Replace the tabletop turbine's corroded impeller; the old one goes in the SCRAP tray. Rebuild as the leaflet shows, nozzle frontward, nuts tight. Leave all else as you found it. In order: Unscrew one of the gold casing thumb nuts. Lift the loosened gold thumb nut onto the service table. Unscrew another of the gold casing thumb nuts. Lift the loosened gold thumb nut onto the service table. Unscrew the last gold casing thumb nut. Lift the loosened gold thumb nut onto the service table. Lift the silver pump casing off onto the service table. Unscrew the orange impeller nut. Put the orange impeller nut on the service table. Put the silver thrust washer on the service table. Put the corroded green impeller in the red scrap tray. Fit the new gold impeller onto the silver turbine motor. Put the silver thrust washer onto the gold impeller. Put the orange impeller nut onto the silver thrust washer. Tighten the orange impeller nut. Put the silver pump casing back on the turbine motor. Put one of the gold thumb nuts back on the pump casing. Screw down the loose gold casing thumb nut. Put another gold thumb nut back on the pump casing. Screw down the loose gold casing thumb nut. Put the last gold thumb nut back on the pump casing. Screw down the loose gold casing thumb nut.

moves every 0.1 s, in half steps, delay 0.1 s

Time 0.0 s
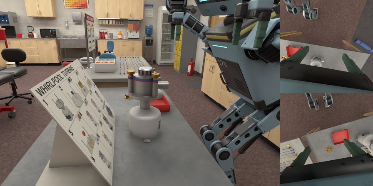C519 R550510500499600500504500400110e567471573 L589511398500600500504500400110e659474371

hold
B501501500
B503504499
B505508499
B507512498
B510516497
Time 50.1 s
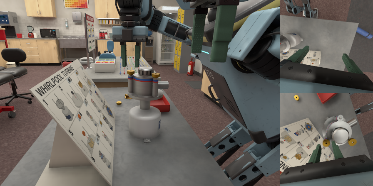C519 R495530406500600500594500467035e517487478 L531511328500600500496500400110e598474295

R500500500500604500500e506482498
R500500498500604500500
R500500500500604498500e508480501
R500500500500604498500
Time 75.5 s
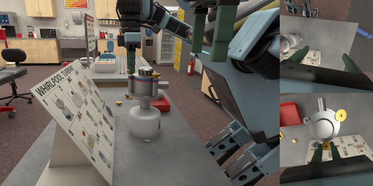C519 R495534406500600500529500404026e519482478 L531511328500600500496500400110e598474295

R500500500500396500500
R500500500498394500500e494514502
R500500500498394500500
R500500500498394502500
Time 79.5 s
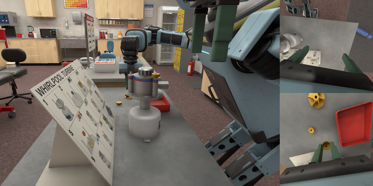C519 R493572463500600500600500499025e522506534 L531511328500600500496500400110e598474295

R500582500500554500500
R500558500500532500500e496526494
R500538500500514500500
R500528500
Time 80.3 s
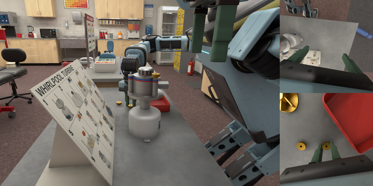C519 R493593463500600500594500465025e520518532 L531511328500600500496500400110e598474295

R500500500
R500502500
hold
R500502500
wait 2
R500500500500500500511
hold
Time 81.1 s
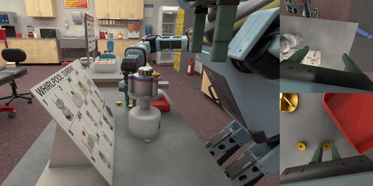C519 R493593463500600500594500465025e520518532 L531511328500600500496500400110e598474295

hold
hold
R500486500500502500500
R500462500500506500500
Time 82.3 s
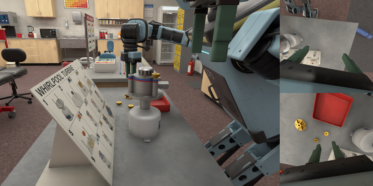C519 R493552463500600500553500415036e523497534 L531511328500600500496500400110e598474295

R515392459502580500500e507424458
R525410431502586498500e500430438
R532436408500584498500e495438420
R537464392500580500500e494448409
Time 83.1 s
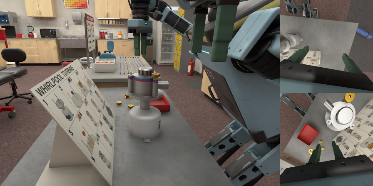C519 R505523430500600501442500419036e524471503 L531511328500600500496500400110e598474295

R542502384498566500500
R540500386498564500500
R532508406500552500500
R517514449500528500500
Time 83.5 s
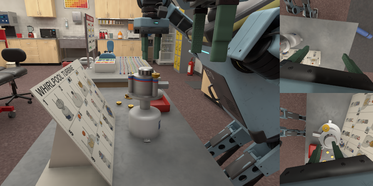C519 R513523404500600500410500456036e526469479 L531511328500600500496500400110e598474295

R505510484498510500500
hold
hold
hold
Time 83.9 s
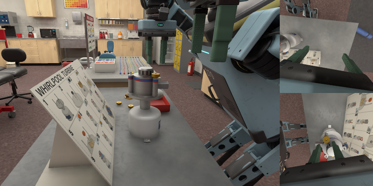C519 R516525397500600500405500468036e527469473 L531511328500600500496500400110e598474295

hold
R500500500
R500502500500502500500
hold
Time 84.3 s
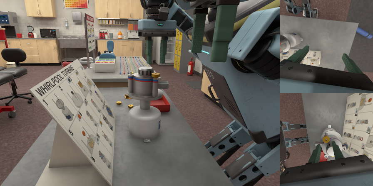C519 R516525397500600500405500468036e527469473 L531511328500600500496500400110e598474295

hold
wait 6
R500498502
R500498506 B500502500
R499500510 B499505500
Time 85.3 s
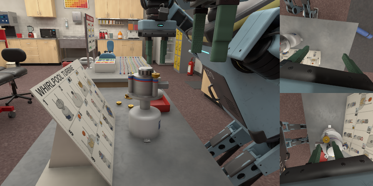C519 R516525397500600500405500469036e527469473 L531511328500600500496500400110e598474295

R497502514 B498508500
R497500520e501492520 B498511500
R496498524 B498513500
R496500526 B498514500
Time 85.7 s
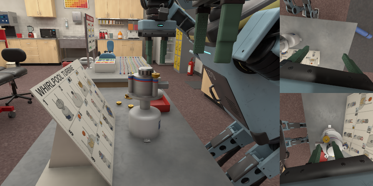C519 R516525397500600500405500469036e527468473 L531511325500600500496500400110e599474292

R496500528 B498514500
R496500528 B498514500
R496500528 B497513500
R496500526 B497512500
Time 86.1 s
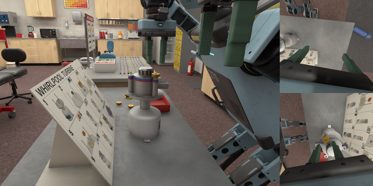C519 R516525397500600500405500469036e527468473 L532511319500600500496500400110e599474286

R499500522 B498511500
R499500516 B499509500
R497500512 B499506500
R497500508
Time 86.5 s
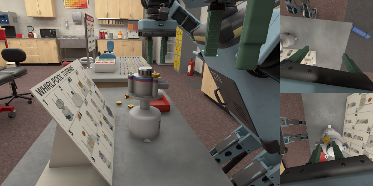C519 R516525397500600500405500469036e527468473 L533511314500600500496500400110e600474281

hold
L500498502
hold
hold
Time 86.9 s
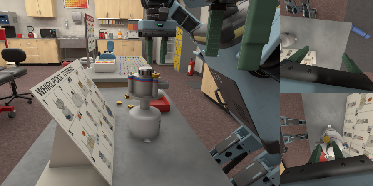C519 R516525397500600500405500469036e527468473 L533511313500600500496500400110e600474280

hold
hold
hold
R500510496500510500500
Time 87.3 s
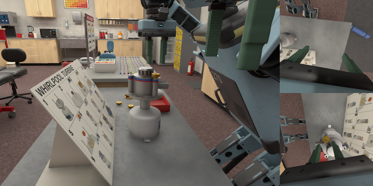C519 R516525397500600500405500469036e527468473 L533511313500600500496500400110e600474280

R501520490500518500500
R503530492500518500500
R500536494500512500500
R500536498500506500500
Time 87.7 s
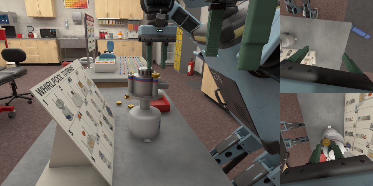C519 R516530396500600500402500480036e527468472 L533511313500600500496500400110e600474280

R500530498
R500518500
hold
hold
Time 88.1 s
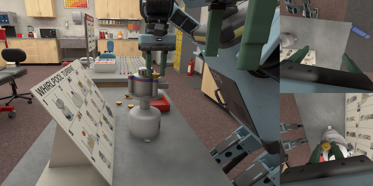C519 R516536395500600500402500481036e525471471 L533511313500600500496500400110e600474280

hold
R500498500500456500480
R500498500500412500500e488520503
R500502500500398500500
R500500500500398502500
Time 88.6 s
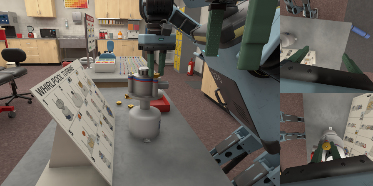C519 R516535395500600500413500451025e524473471 L533511313500600500496500400110e600474280

R498500500498398502500
R498500500498396500500e486528503
R498500500498396500500
R498500500500398500500
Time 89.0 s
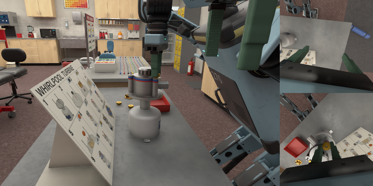C519 R516535396500600500473500404025e520480472 L533511313500600500496500400110e600474280

R498500500498398500500e490524499
R498500498498396500500
R498500498498396502500
R498500498498396502500e492522499
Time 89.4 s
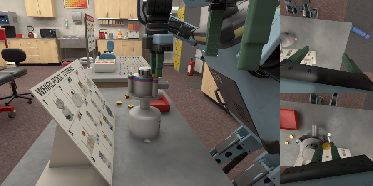C519 R516535396500600501549500413025e518486472 L533511313500600500496500400110e600474280

R498500498498398500500
R500500498498398500500
R500500498498396500500e494520496
R500500498498396500500
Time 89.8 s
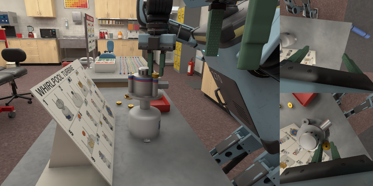C519 R516535396500600501596500473025e516491471 L533511313500600500496500400110e600474280

R500500498498396500500e496514496
R500500498498396500500
R500500498498396500500
R500500498498398500500e498508498
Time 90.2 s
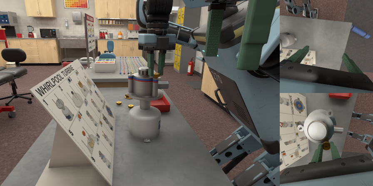C519 R516535396500600501587500549025e515495471 L533511313500600500496500400110e600474280

R502500498498398500500e502490500
R502500498498396500500e502492504
R502500498498394500500
R502500498498396500500e498508500
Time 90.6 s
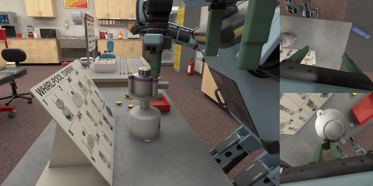C519 R516535396500600500528500596025e515495471 L533511313500600500496500400110e600474280

R502500498498398500500e502490500
R502500500498398500500
R502500500498396500500e498510502
R502500500498396500500
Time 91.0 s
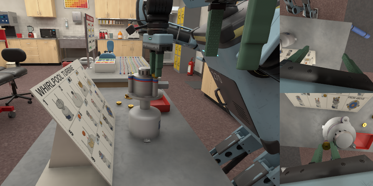C519 R516535395499600500452499588025e515495470 L533511313500600500496500400110e600474280

R502500500498396498500
R502500500498404498500e496518500
R500500500498440500500
hold
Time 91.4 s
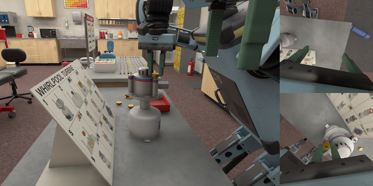C519 R516535395500600500404499530025e515499470 L533510313500600500496500400110e600474280

hold
hold
R500482500500500500510
R500466500500508500500e510458503
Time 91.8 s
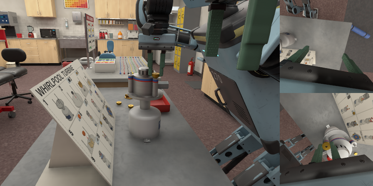C519 R516535395500600500402500520025e514499470 L533511313500600500496500400110e600474280

R502468500500546500500e513444509
R502486500500588498500e510462505
R498496500500608498500e508472503
R498500502502612500500
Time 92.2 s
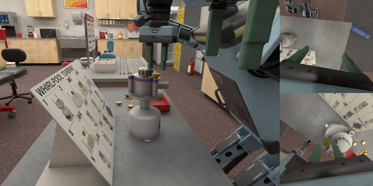C519 R516530395500600500421500561035e517490470 L533510313500600500496500400110e600474280

R500500500500612500500
R500500500500610500500e510472505
R500500500500610498500
R500500500500610500500
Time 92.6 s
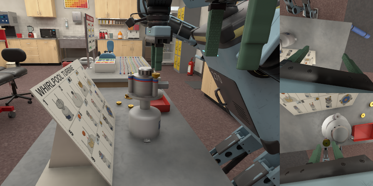C519 R516530396500600500492500600035e518485471 L533511313500600500496500400110e600474280

R500500500502608500500
R500498500502604500500
R500500500500604498500
R500500500500608500500e512474503
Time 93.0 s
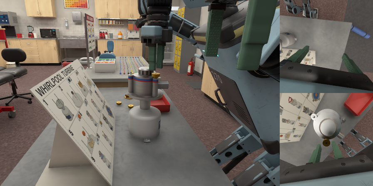C519 R516530395500600500567500574035e520481472 L533511313500600500496500400110e600474280

R500500500500610500500
R500500498500610500500e518468499
R500500500500610498500
R500500500500610498500e520466497
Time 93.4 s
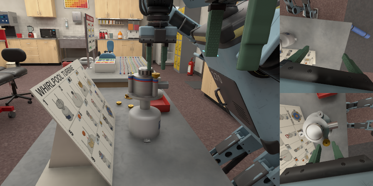C519 R516530395500600500600500500035e523475472 L533511313500600500496500400110e600474280

R500500500500612500500
R500500500502612500500e524464494
R500500500500610498500
R500500500500610500500e527466492
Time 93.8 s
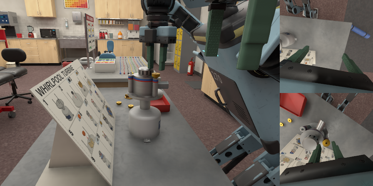C519 R516530395500600500567500426035e528467471 L533511313500600500496500400110e600474280

R500500500500606500500
R500498500500600500500
R500500500500596498500e508490497
R500500500500596500500e504496498
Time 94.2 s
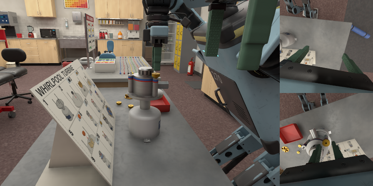C519 R516530395500600500494500400035e533461469 L533511313500600500496500400110e600474280

R500500500500596500500e500500500
R500500500500598500500e500500500
R500502500500596500500e500500500
R500508500500596498500e496504500
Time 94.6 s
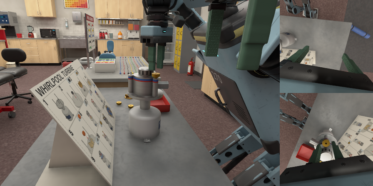C519 R516530395500600500429500430035e533460469 L533511313500600500496500400110e600474280

R500514500500596498500e504496496
R500520502500572500500e502498494
R500524500500532500500e488514501
R500520500e482520503
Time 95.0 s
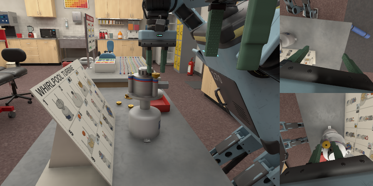C519 R516533396500600500402500481035e534460468 L533511313500600500496500400110e600474280

R500510500e490512501
hold
hold
R500500500500492502481
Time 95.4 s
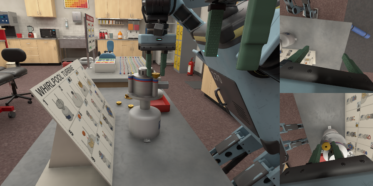C519 R516535395500600500402500482035e531463469 L533511313500600500496500400110e600474280

R500500500500456500500e475530510
R500500500500416500500
R500500500500398500500
R498500500500396500500
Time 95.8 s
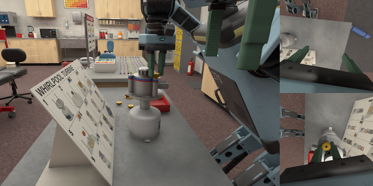C519 R516535395500600500418500443026e527468470 L533511313500600500496500400110e600474280

R498500500498396500500e480534507
R498500500498396500500
R498500500498396500500
R498500500498396500500e486526501
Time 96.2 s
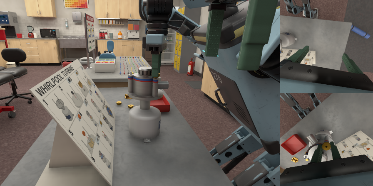C519 R516535396500600500482500402026e523476472 L533511313500600500496500400110e600474280

R498500500498396500500
R498498498498396500500
R498498498498396500500e490524501
R498498498498396500500
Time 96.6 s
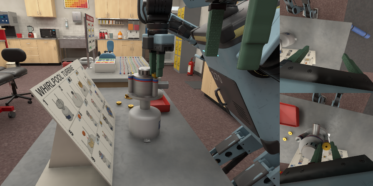C519 R516535396500600501557501418026e519482472 L533511313500600500496500400110e600474280

R498500498498396500500e496510502
R498498498496396500500
R500498498496396500500
R500498498498396500500e492524501
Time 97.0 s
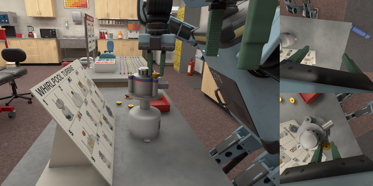C519 R516535396500600500599500483026e518486472 L533511313500600500496500400110e600474280

R500498498498394500500
R500498498498396500500e494518496
R500498498498396500500
R500498498498396500500
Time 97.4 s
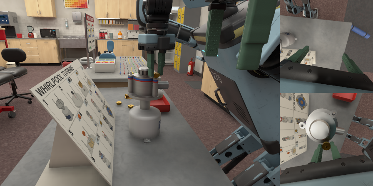C519 R516535396500600500581500559026e516491472 L533511313500600500496500400110e600474280

R502498498498396500500e496514494
R502498498498396500500
R502498498498396500500
R502498498498394500500e498508498
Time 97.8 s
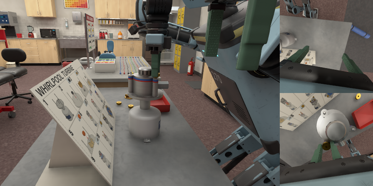C519 R516535396500600501516499599026e515495471 L533511313500600500496500400110e600474280

R502498498498396500500e500500500
R502496500498396500500e504484506
R502494500498396500500e503484508
R502494500498396500500
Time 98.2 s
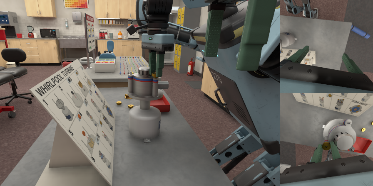C519 R516535395500600501441499581026e515495470 L533511313500600500496500400110e600474280

R502492500498396500500
R502490500498402498500e498510498
R502490500498440498500
R500490500498478500500
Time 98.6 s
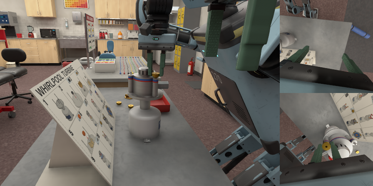C519 R516535395500600501402500521026e515497470 L532511313500600500496500400110e600474280

hold
hold
R500476500500502500510
R500464500500508500508
